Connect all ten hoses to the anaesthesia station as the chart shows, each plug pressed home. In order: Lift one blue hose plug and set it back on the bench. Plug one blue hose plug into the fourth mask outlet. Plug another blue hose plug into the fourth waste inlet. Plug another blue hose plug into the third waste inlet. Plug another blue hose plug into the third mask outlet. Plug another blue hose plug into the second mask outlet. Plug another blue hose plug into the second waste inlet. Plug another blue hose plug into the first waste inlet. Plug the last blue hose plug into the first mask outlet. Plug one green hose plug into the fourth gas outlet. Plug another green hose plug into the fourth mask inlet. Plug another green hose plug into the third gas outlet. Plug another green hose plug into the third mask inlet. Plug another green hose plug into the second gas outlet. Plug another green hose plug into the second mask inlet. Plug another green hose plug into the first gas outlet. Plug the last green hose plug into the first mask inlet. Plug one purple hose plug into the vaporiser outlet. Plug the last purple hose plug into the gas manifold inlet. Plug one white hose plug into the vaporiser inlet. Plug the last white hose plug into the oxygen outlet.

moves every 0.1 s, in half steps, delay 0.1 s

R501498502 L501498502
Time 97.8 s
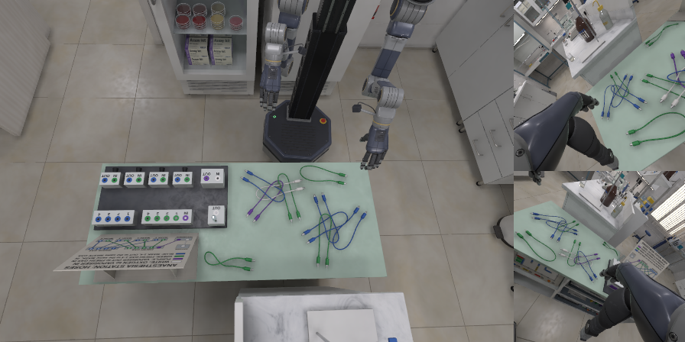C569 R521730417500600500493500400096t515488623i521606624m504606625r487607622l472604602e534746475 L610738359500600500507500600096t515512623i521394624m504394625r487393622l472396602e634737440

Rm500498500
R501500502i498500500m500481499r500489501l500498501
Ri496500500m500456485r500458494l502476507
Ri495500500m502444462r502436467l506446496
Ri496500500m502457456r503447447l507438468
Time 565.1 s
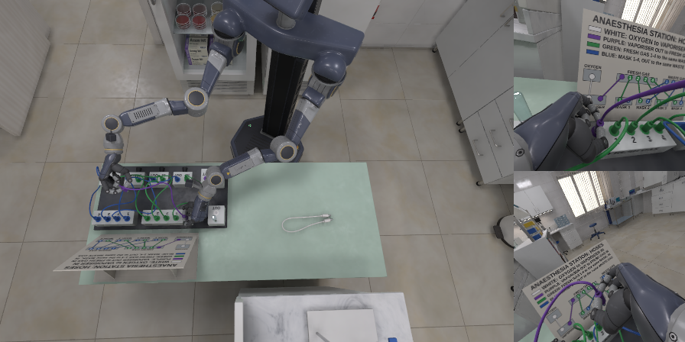C569 R387738318556555437425500433003t518533607i519557608m506545563r490543555l478542550e447720402 L430787304428568487480498598003t518467607i518443609m507455563r490457556l478459551e533750369

L505506503502500493500t500490495i502511494
hold
Lt500491495i502510494
Li502510495
Lt501489494i503512493
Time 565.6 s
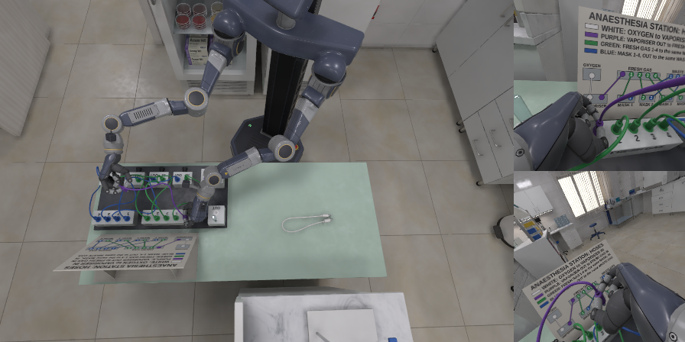C569 R387737318556555437425500433003t518533607i519557608m506545563r490543555l478542550e447720402 L430788304432573488480499598003t518467607i518443609m507455563r490457556l478459551e531748369

L504502505t501483491i503517490r500500501
L501502504t501481489i502518487
L501508502i498517488
L503518503i501518487r500499499
L504524505
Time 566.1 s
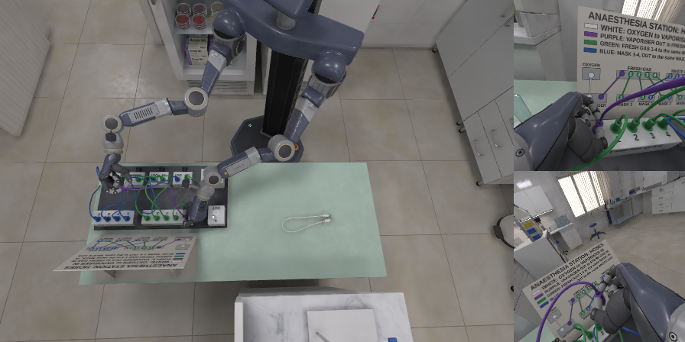C569 R387737318556555437425500433003t518533607i519557608m506545563r490543555l478542550e447720402 L430788304432573487480499598003t517466606i520443609m507455563r490457557l478459551e531748369

L505528503
L504526505
hold
L504514505
L504508505
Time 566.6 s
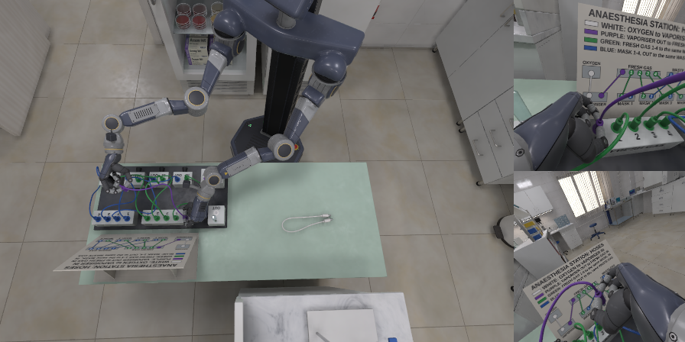C569 R387737318556555437425500433003t518533607i519557608m506545563r490543555l478542550e447720402 L430790304432572487481499598003t518466606i519442609m507455563r490457556l478459551e531748370

L504506505
hold
hold
hold
L504502505t502482490
L504498505t501488494i502512492m500501503r500502502l500500501
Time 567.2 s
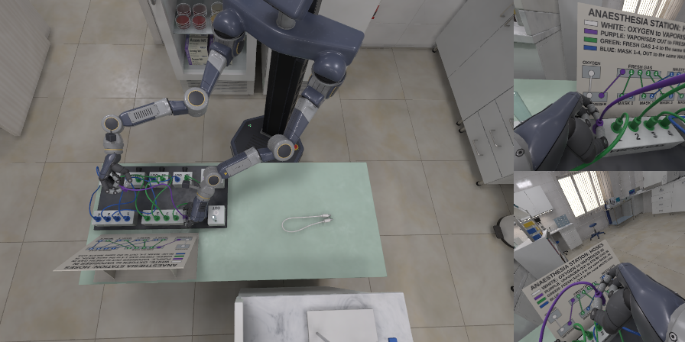C569 R387737318556555437425500433003t518533607i519557608m506545563r490543555l478542550e447720402 L430790304433573487480499598003t518466606i519442609m507455563r490457556l478459551e531748370

L504496505t500499498i500499497m500502507r500501503l501502506
L505494506t500505501i499491499m500500508r500502509l501502507
Rt501507497i501492495 L514486507t500507501i498490499m500500506r500502508
L522476505t500509503i498491500m500500505l500501504
L517482504t500504500i499497500r500500502l500500502
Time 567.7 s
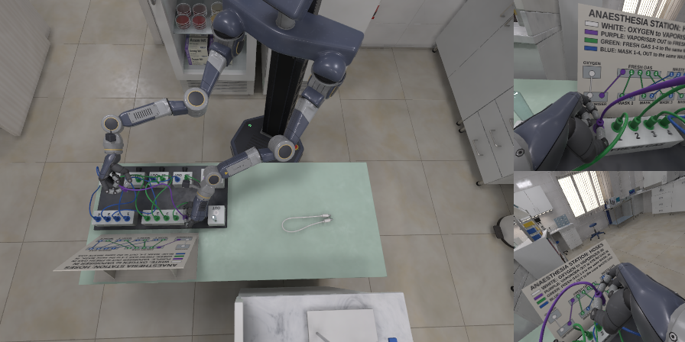C569 R387738318556555437425500433003t518533607i519557608m506545563r490543555l478542550e447720402 L431789304433573488480498598009t518470607i518435608m507456571r490459563l479461558e532749369

L507494502t500501499r500500501
hold
Li500501500
hold
L505494503
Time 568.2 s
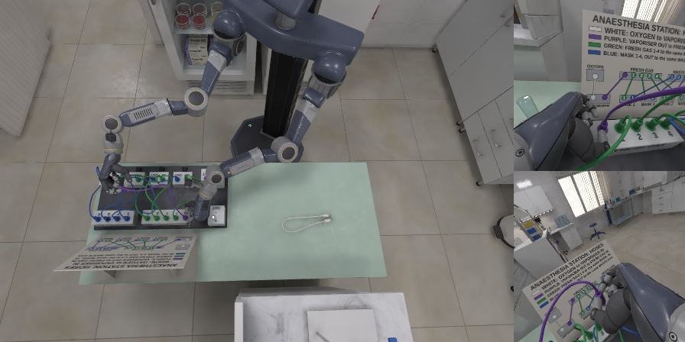C569 R387738318556555437425500433003t518533607i518557608m506545563r490543555l478542550e447720402 L433787305433573488480498598014t518474606i517432608m507457574r490460566l479461560e535750369

L517480504
L529462506
L531440508500502500500e530498482
R508498503 L529422506
R527498513 L540424510498506501500
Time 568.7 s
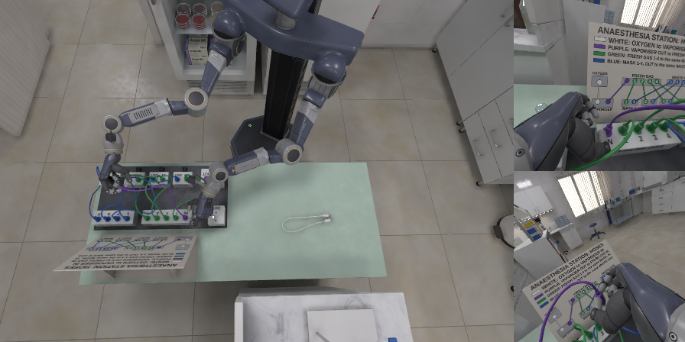C569 R387738318556555437425500433003t518533607i518557608m506545563r490543555l478542550e447720402 L437779306433573488480498598014t518474606i517433608m507457574r490460566l479461560e540752366

R552498524 L557438514500510503500
R577496531t501508496e588520480 L574454516500512503500
R594498538501500502500t501510495i502490494l500500501e598518482 L584466518500512503500
R597500543t501512494i502489493 L587472518500512503500
R596500544t502513493i503487492 L585476519500512503500e573526511
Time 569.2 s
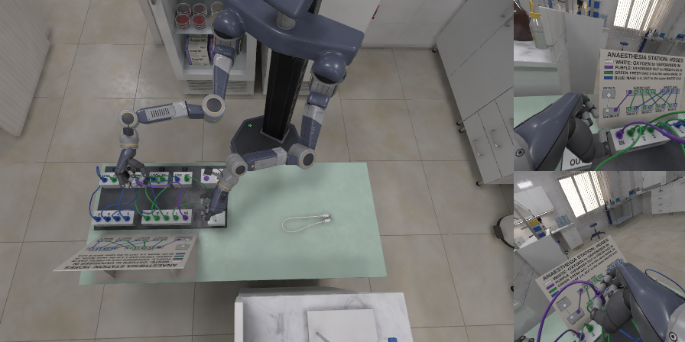C569 R402737324555555437425499434003t518533607i518557608m506545563r490543555l478542550e466724397 L454763309430571493488499599014t518474606i517433608m507457574r490460566l479461560e556757364

R596498544t502515492i503486491 L584476521501512504500e571524515
R596498544502498499500t502517491i504484490 L584476521500512503500e567522519
R596500544503498500500 L585476519500512503500e562520523
R596502544t501518490i504483489 L584476521500512503500e559518526
R595508543 L584476521500512503500e558516527
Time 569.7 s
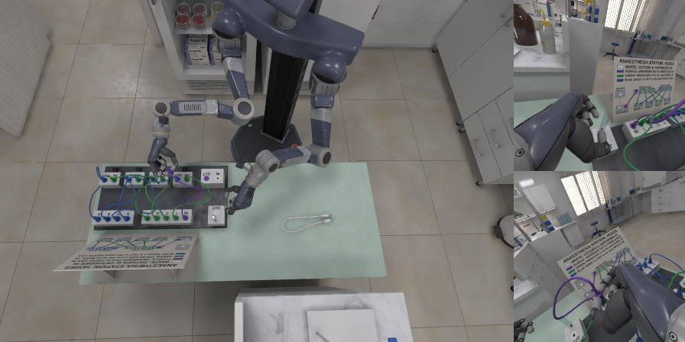C569 R429737336554556437425500434003t519533607i518557608m506545563r490543556l478542551e493730400 L477756314428569500499499600014t518474606i517433608m507457574r490460566l479461560e575764369

R590516541 L584476521501512504500
R578542536 L584476518501512504500
R559568529 L582474519500514503500
R531588518t501516491i503485490l501500500e533544545 L582476519500514503500
R509598508t500512494i502489493m500500499l501500499e513542534 L582476519500512503500
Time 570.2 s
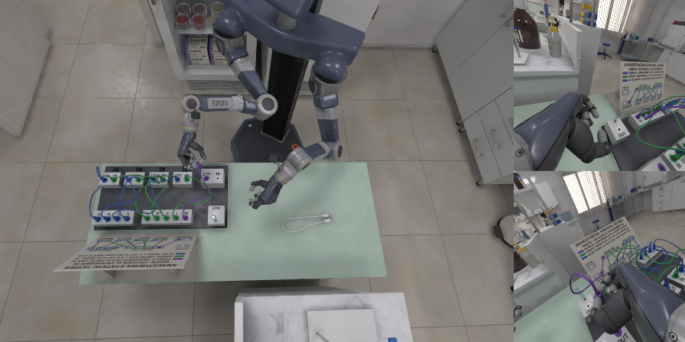C569 R451746345555556438425500434003t519533607i518557608m506545563r490543556l478542551e514740412 L501749319426566508511500599014t518474606i517433608m507457574r490460566l479461560e589768378

R500602503t500508496i502492495e502544530 L582476519501512502500
R498598501503500500500t500510495i502490494 L578476520501512502500
R500576503t500512494i502488493 L564478516500508503500
R500552503t501514493i503487492m500500501l500500501 L543486513501506502500
R500526503t501513493i503488492 L519492507501504502500
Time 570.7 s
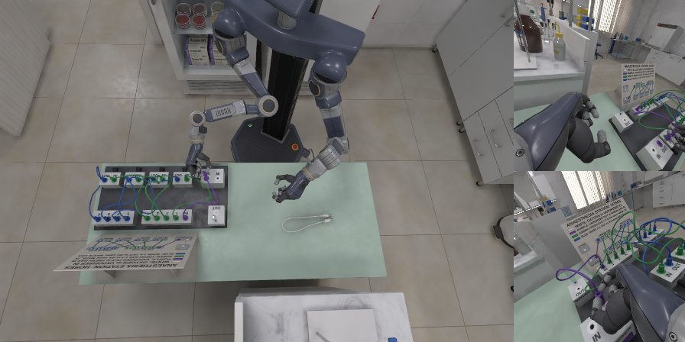C569 R453772346555557439425501434003t518533607i518557608m506545562r490543555l478542550e516751421 L523743324425564515520500598014t518474606i517433608m507457574r490460566l479461560e598769385

Rt500509496i502491495
Ri502491496
R497498503
Rt500509495 L500500503
hold
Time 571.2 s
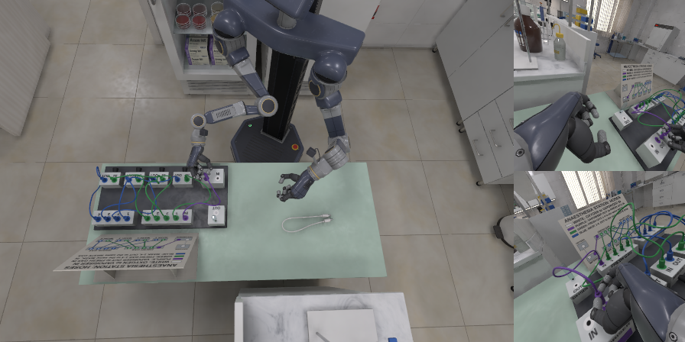C569 R453776346555557439425501434003t518533607i519557609m506545563r490543556l478542551e515752422 L525742324425564517522500598014t518474606i517433608m507457574r490460566l479461560e599769385

L500498503
R496498501
hold
hold
hold
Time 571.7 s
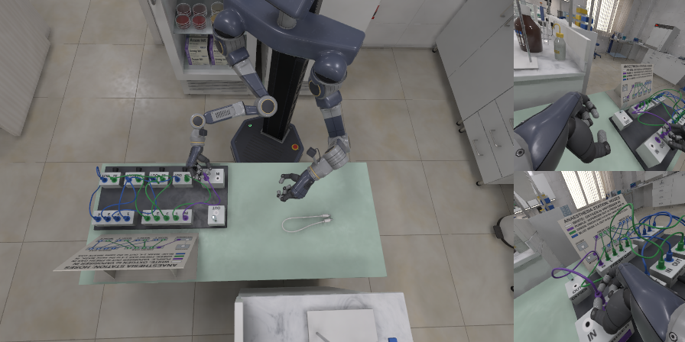C569 R452776346555557439425501434003t517533607i519557609m506545563r490543556l478542551e515752422 L525742325425564517522500598014t518474606i517433608m507457574r490460566l479461560e599769385

R500508503498500501500
R498516504497500503500
R498514504
R498512504
R500510503
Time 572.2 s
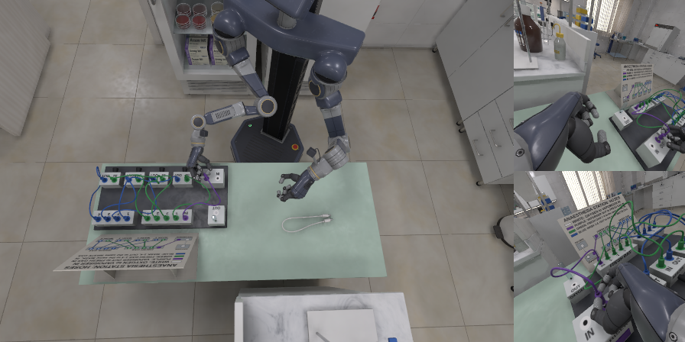C569 R452778346554557438425499434003t517533607i519557609m506545563r490543556l478542551e515754423 L525742325425564517522500598014t518474606i517433608m507457574r490460566l479461560e599769385

R500510503
hold
Rt501510495i501490494
Rt501512494i501488493
Rt501514493i502487492
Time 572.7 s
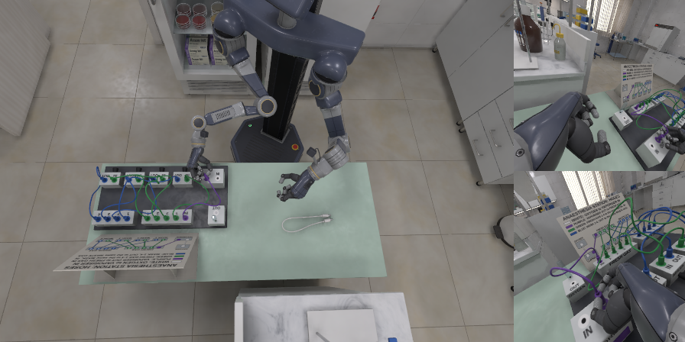C569 R452780346554557438425499434003t517533607i519557609m506545563r490543556l478542551e515755424 L525742325425564517522500598014t518474606i517433608m507457574r490460566l479461560e599769385

Rt502515492i503485491
R500502503501500502500t502516491i503484490
R500502503509500508500t501515492i502486491
R500502503517500514500t501513493i501487492e507490496
R500504503521500519500t501512494i501489493
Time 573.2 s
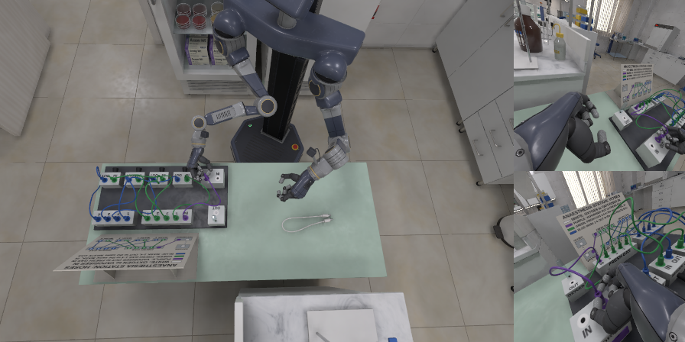C569 R452780346553560440425499434003t518533607i520557609m506545563r490543556l478542551e515755424 L525742325425564517522500598014t518474606i517433608m507457574r490460566l479461560e599769385

R498506504518500518500t501511495i501489494
R497504503512500511500i499490494
Rt501510495i500490494
Ri499491495
Rt500509496
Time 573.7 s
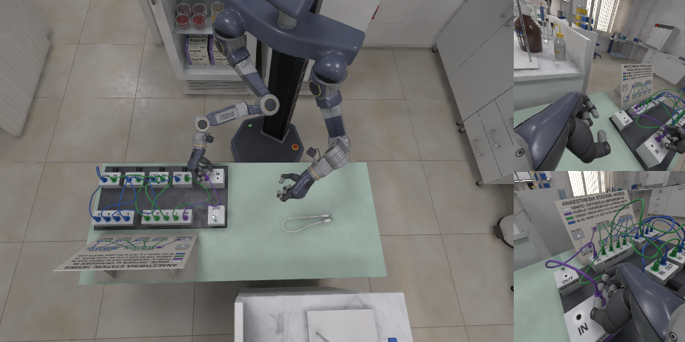C569 R452782347545573449425499434003t518533607i521557609m506545563r490543556l478542551e517753423 L525742325425564517522500598014t518474606i517433608m507457574r490460566l479461560e599769385

hold
Rt501511495i501489494r500500501
R500502506t501516491i502485490m500500501
R501502507t502519489i503482488
R501510507
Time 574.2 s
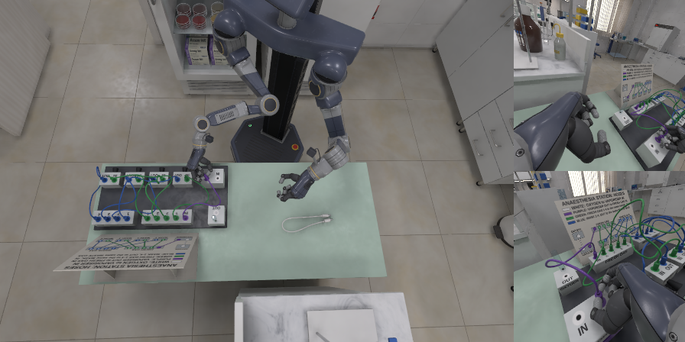C569 R451782347545573449425499434003t518533607i519557609m506545563r490543556l478542551e517753424 L525742324425564517522500598014t518474606i517433608m507457574r490460566l479461560e599769385

R500518506500500500500m500500499r500500499
R500524506
R502526506
R501524504
hold
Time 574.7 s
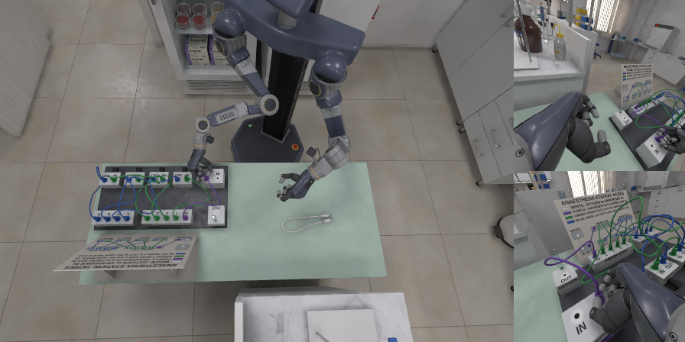C569 R451784347544573448425498434003t520533607i518557609m506545563r490543556l478542551e517754425 L525742325425564517522500598014t518474606i517433608m507457574r490460566l479461560e599769385

R502512506
R502504506
R501502504
hold
hold
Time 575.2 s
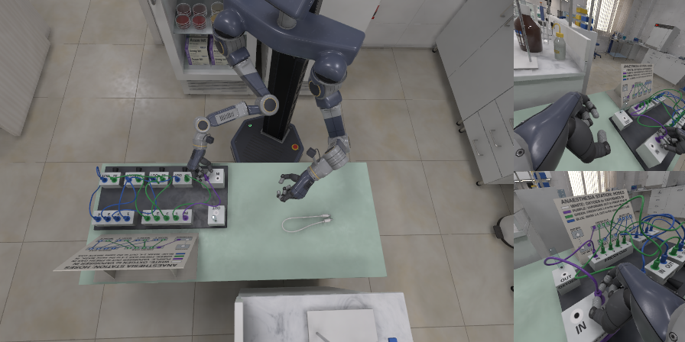C569 R451784347544574449425499434003t520533607i518558609m506545563r490543556l478542551e517754425 L525743324425564517522500598014t518474606i517433608m507457574r490460566l479461560e599769385

R501500504 L500498503
R501498504t499516491i503485490m500500501r500500501l501499501
Rt498506497i501496495m500499506r500499504l501498503
R501496504t497496500i499507498m500499509r500498509l501498505
R495486512t497494499i498509499m500501508r500499505l501498507
R486478517t498492500i499509500m500500503e497490487
R489484512m500500502r500500502
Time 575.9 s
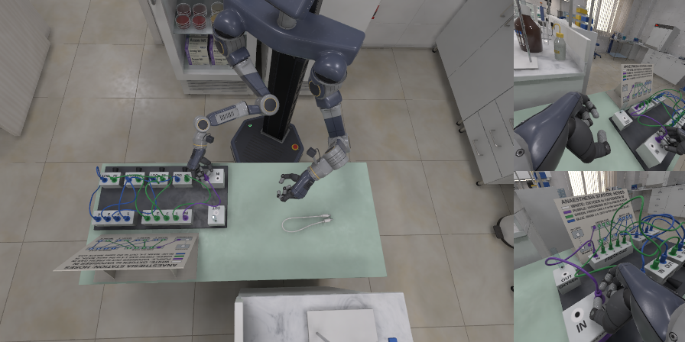C569 R451783348544574449425499434007t518531606i518563607m506544571r490541563l479540556e517754425 L525742324425564517522500598014t518474606i517433608m507457574r490460566l479461560e599769385

Rt500498501i500501500m500499503
Rl500500501
Rr500500502
hold
R498498504t500498500i500502500r500499501 L503500503499500498500t500499500
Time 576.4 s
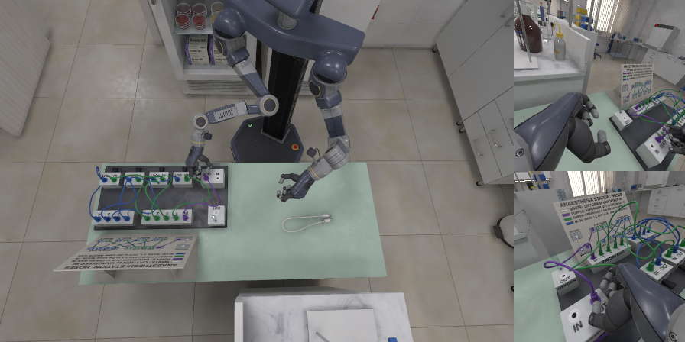C569 R450781349545573449425499434014t517527607i517567608m506544574r490541565l479539560e516753423 L525742324425564517522500598014t518474606i517433608m507457574r490460566l479461560e599769385

R495490510 L514506501498498491500t500498499i501503499r500500499l500500499
R489480515 L527516498497496481500t500498500i500502500r499500500l501500500
R484472519 L541524496495496473500t500498499i501503499l500500499e524484498
R481466521 L550528494494496468500t500501500i500500501r500500501l500500501e530484501
R481460521499498498500 L553530494494494466500t500500501
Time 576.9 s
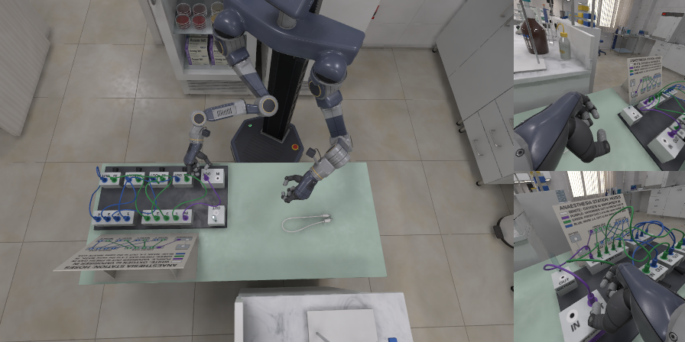C569 R448777351545573449425499434016t517525607i517569608m506544574r490540566l479539560e515752422 L532746323433573514520500598011t518472606i518435607m507457574r490460566l479461559e602767385

R483458520 L554530496493494464500t500500501
R484458519497498497500 L553530494494494466500
R486458517 L553530494496494464500
R483460517497496497500 L554530493496494464500
R482462518497496497500 L553530494496494464500
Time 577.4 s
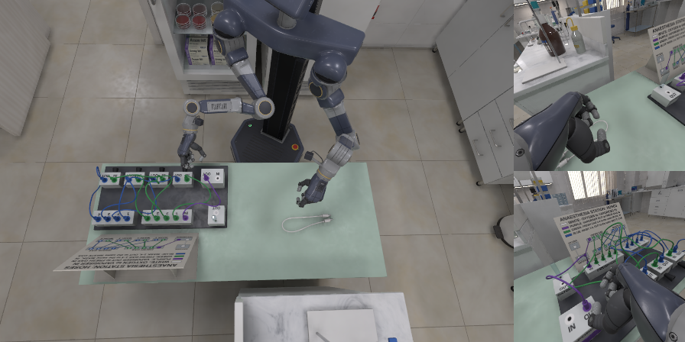C569 R443766356546572448426499433017t517525607i517569608m506544574r490540566l479539560e511750416 L548756320460592506514500599011t518471607i518435608m507457574r490460566l479461560e608764386

R478464524497498497500 L553532494496494464500e522488507
R477466528497496497500 L553532494496494464500
R475468526497496497500e465482472 L554530493497494466500
R474472528497498497500e464480473 L553530494498492464500
R472472529497496497500 L553530494498492464500
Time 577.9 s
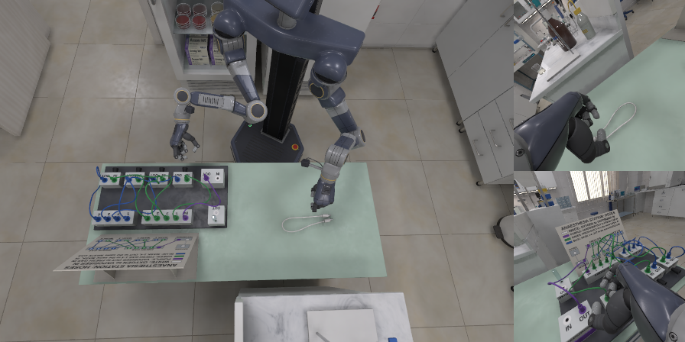C569 R438756362550570448428500430017t517525607i517569608m506544574r490540566l479539560e502746409 L564766318493600501508500600011t518471607i518435608m507457574r490460566l479461560e613762389

R471474530497496497500 L553530494498494464500
R472476532497496497500 L553532494498494464500
R472478532497498497500 L552532493498494464500
R472478532497498497500 L553532494500494466500e514490507
R472478532497496497500 L553532494500494466500
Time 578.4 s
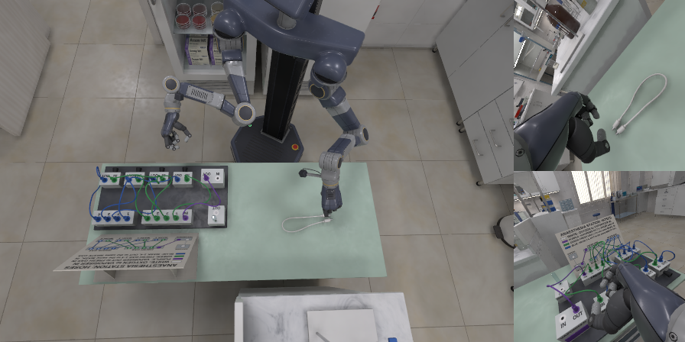C569 R430749370553567448430500429017t517525607i517569608m506544574r490540566l479539560e490742404 L581775315527596500501500600011t518471607i518435608m507457574r490460566l479461560e616761391

R469476532e455472481 L553534494500494463500
R468478530497498497500e463418466 L552538493501494465500
R477484525e474398467 L550548494501494467500
R489488518499498498500e482424482 L546558495501494470500
R495494510500498500500e491462492 L527556498500498482500
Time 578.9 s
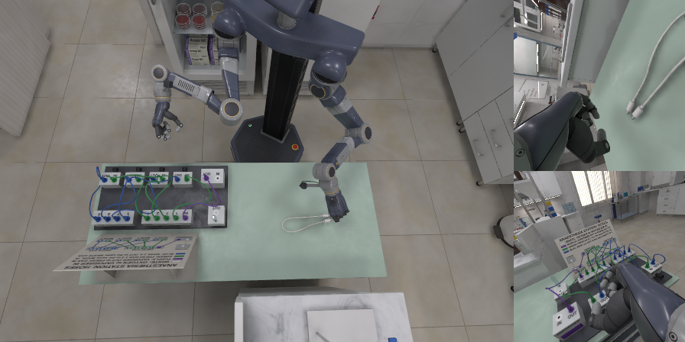C569 R423743378556564448432500427017t517525607i517569608m506544574r490540566l479539560e479727397 L597786312556583503495499600011t518471607i518435608m507457574r490460566l479461560e619759393

L507546502
L500524503
L498506501
hold
hold
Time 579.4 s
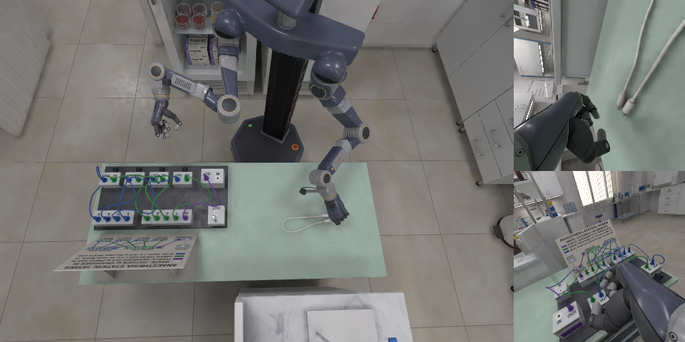C569 R423743379556564448432500426017t517525607i517569608m506544574r490540566l479539560e478722396 L601795312563578504494500600011t518471607i518435608m507457574r490460566l479461560e618761396

hold
hold
L498498504
L497498503
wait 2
L500498503
hold
L500508503500498500500
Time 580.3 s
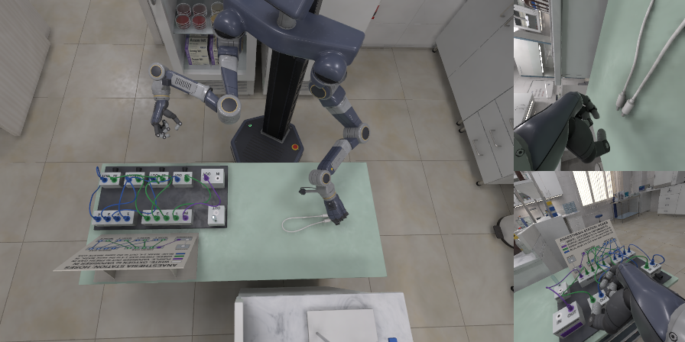C569 R423743379556565448432500426017t517525607i517569608m506544574r490540566l479539560e478722396 L600795312563578504494500600011t518471607i518435608m507457574r490460566l479461560e618762396

L500526506500494500500
L500536506500494500500
L500534503
L498528501
L500522503e496500498
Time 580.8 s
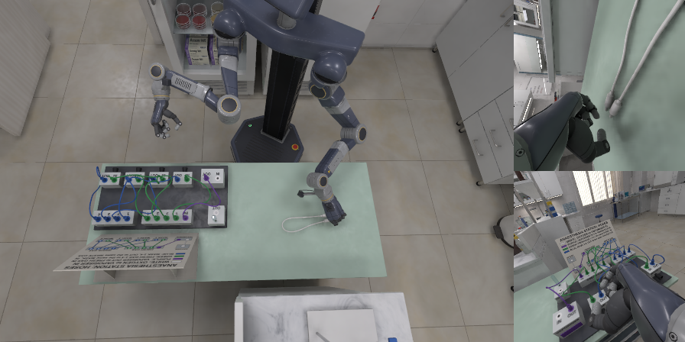C569 R423743379556565448432500426017t517525607i517569608m506544574r490540566l479539560e478722396 L600803312563578506491499600011t518471607i518435608m507457574r490460566l479461560e616764397

L500518503
L500512503
L490506501500498500500
L476500500
L465498499
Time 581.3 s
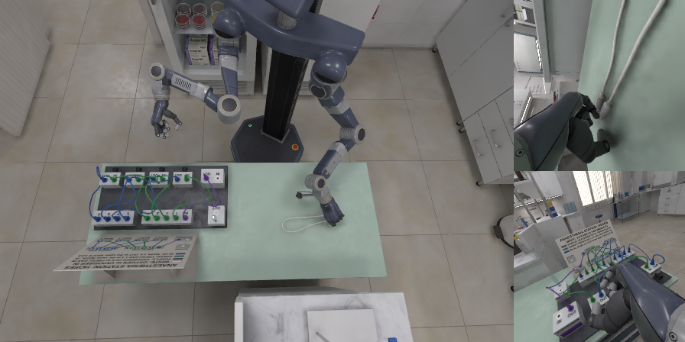C569 R423743379556565448432500426017t517525607i517569608m506544574r490540566l479539560e478722396 L599807312563578507490499600011t518471607i518435608m507457574r490460566l479461560e615765397

L461498497
L462498499
L462500499
L470500499
hold
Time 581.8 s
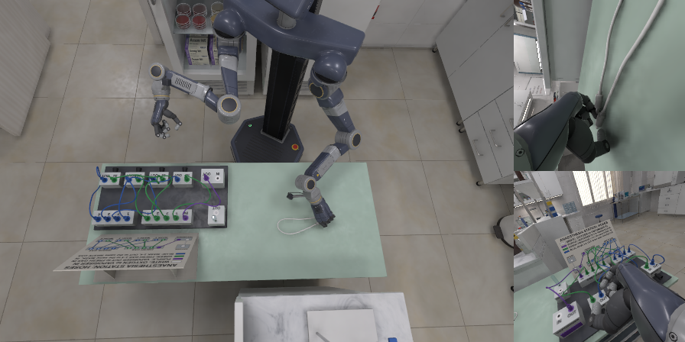C569 R423743379556565448432500426017t517525607i517569608m506544574r490540566l479539560e478722396 L588807311563578507490499600011t517471607i518435608m507457574r490460566l479461560e609766391

L497498503
R500498503
Li500500499
hold
L500498506
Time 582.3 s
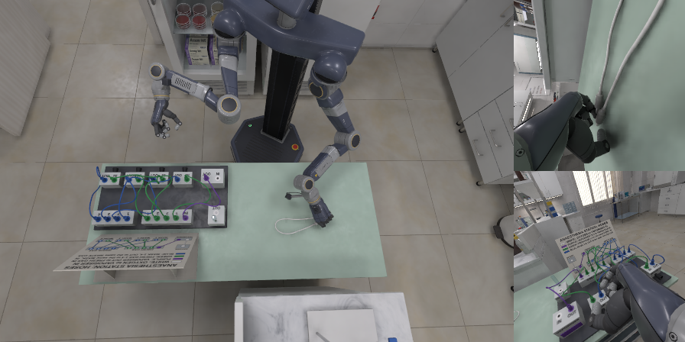C569 R423742379556565448432500426017t517525607i517569608m506544574r490540566l479539560e478722396 L587807311563578507490499600011t518471607i518435608m507457574r490460566l479461560e608766390

L499498511
L498498520
L498498525e508502512
L497496527
L498496528
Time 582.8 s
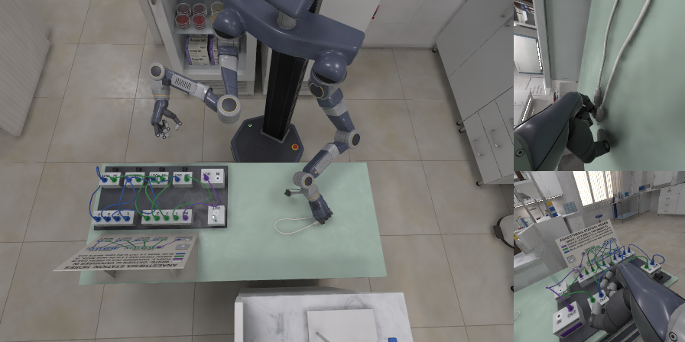C569 R422742379556565448432500426017t517525607i517569608m506544574r490540566l479539560e478722396 L587807316563578506490499600011t518471607i518435607m507457574r490460566l479461560e609767393

L498498525
L497500518
L499500511
L500498506
hold
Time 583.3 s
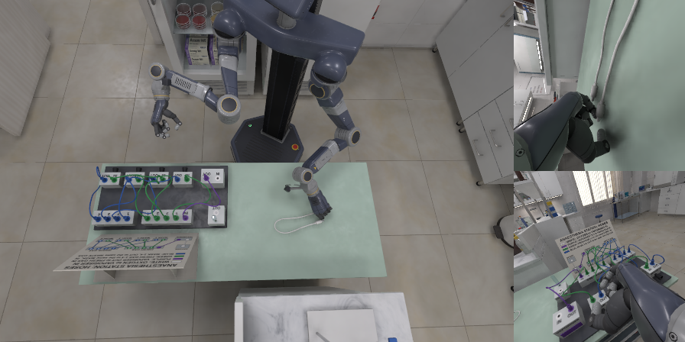C569 R422742379556565448432500426017t517525607i517569608m506544574r490540566l479539560e478722396 L587807320563578507490499600011t518471607i518435607m507457574r490460566l479461560e610768396

hold
L500496503
L498482501
L497470500499498498500
L482472492499486498500
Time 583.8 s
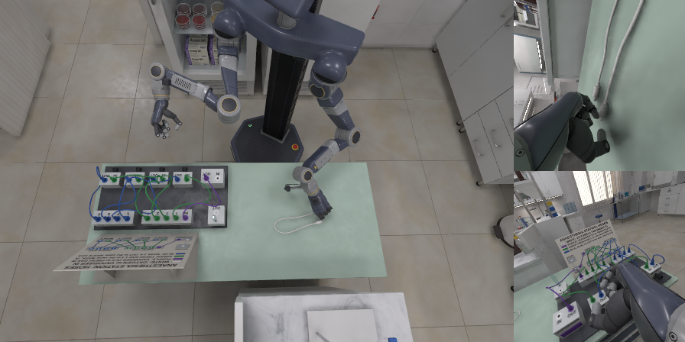C569 R423742379556565448432500426017t517525607i517569608m506544574r490540566l479539560e478722396 L587805320563578507490500599011t518471607i518435607m507457574r490460566l479461560e610768396

L469480485500472500500
L464488486500470500500
L471492488500476500500
L484494493500486500500
hold
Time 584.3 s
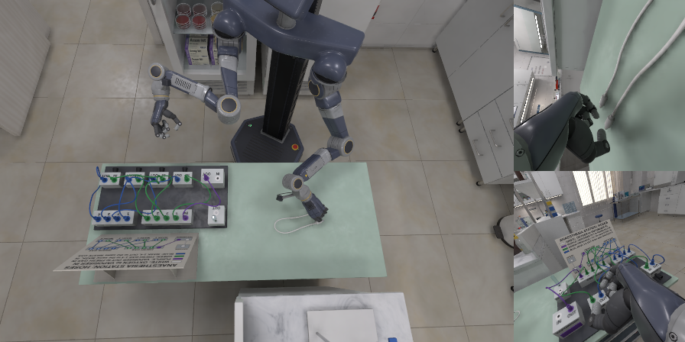C569 R422743379556565448432500426017t517525607i517569608m506544574r490540566l479539560e478722396 L579801317560577520469499595011t518471607i518435607m507457574r490460566l479461560e600767383

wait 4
L500500503
hold
hold
hold
L501512502
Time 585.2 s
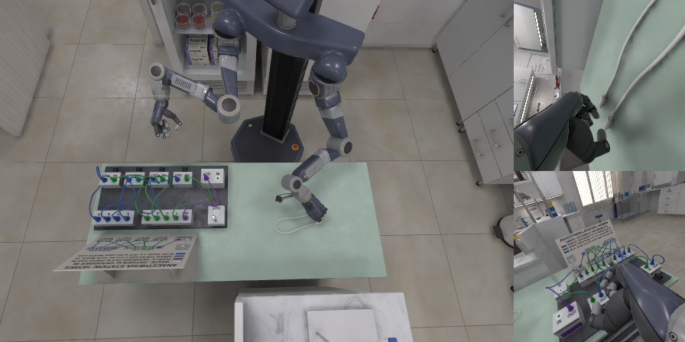C569 R422742379556565448432500426017t517525607i517569608m506544574r490540566l479539560e478722396 L579801317560578520468500595011t518471607i518435607m507457574r490460566l479461560e599767382

L501522502
L498522501
L498518501
L500516503
L500510503e502498499
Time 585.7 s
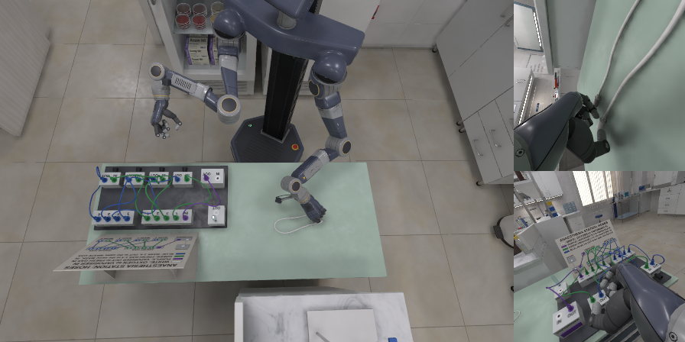C569 R422742379556565448432500426017t517525607i517569608m506544574r490540566l479539560e478722396 L579806317560577521468499595011t518471607i518435607m507457574r490460566l479461560e598768384

L501504502
hold
hold
hold
Lt500495500i500504501
L500500500
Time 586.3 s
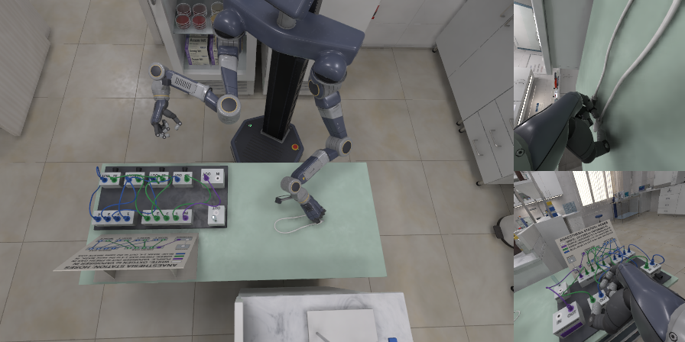C569 R422742379556564448432500426017t517525607i517569608m506544574r490540566l479539560e478722396 L579807317560578520468499595011t517471606i518435607m507457574r490460566l479461560e599768384

L502500499i500505500
Li501505500
Lt500499500i501505500
Lt500499500i500503500
L500500503t501497497i501505497m500500499r500500499l500500499
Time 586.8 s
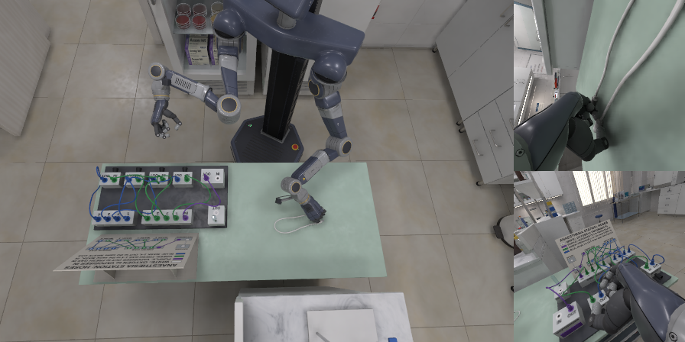C569 R422742379556565448432500426017t517525607i517569608m506544574r490540566l479539560e478722396 L579807316560578520468500595003t517467607i518440608m507457574r490460566l479461560e599768383

Lt501490494i502510494m500500497r500500497l501500497
L500494503t502485491i503515490
L498484501t501490495i502510494m500500497r500500497
L500474500t501493497i501508496m500500497r500500497l501500497
L501470502t500494498i500508497m500500497r500500497
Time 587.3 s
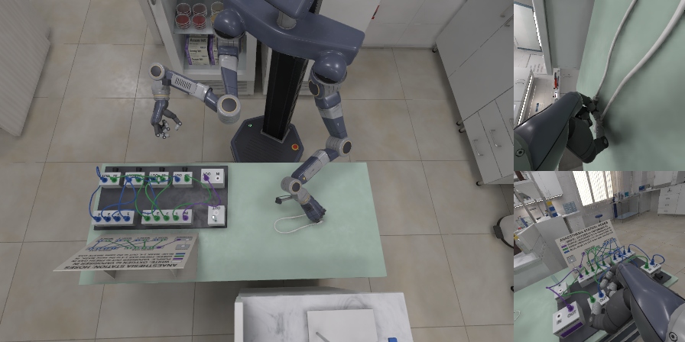C569 R422742379556565448432500426017t517525607i517569608m506544574r490540566l479539560e478722396 L579806316560578520468499595002t518466605i520441607m507456571r490460563l479461557e599767383

L500478503m500500497r500500497
Lm500500497r500500497l500500498
hold
Lt501493497m500500497r500499497l500500498
L501494502
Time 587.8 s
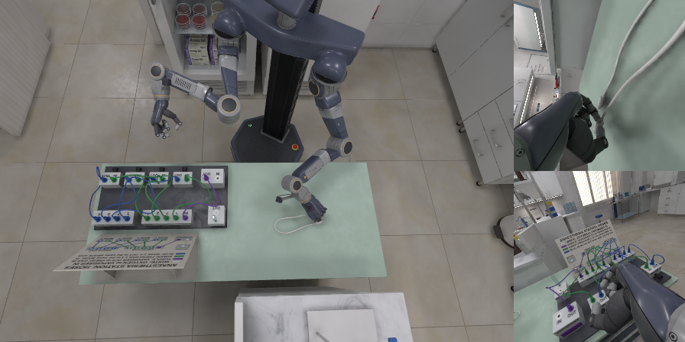C569 R422742379556565448432500426017t517525607i517569608m506544574r490540566l479539560e478722396 L579802316560578520468499595002t518466606i518442608m507456566r491460559l479461554e599767382

L500474503500502500500
L498450501498504501500i502508495m500499498r499499499l500499499
L497436503497512508500e520486496
R501500502 L497432505496520514500e530486504
R519506497500498500500 L495434507496524517500r500499499l500499499e530488511
